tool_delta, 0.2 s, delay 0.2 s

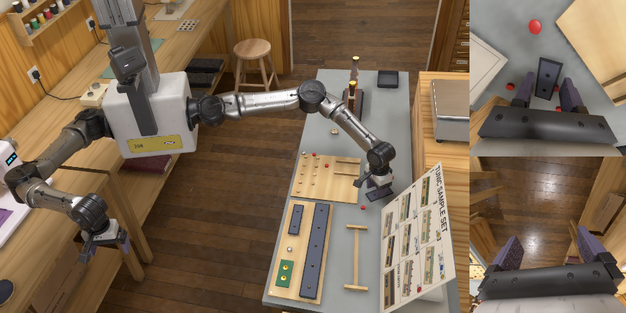R -504 1007 767, 0 100 0, -100 0 -1, 94. L 381 1205 1094, 0 100 0, -35 0 94, 46. Base. Camera 1243, -8 66 74, 99 12 0

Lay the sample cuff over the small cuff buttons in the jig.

L499500518500501500500 B500500500
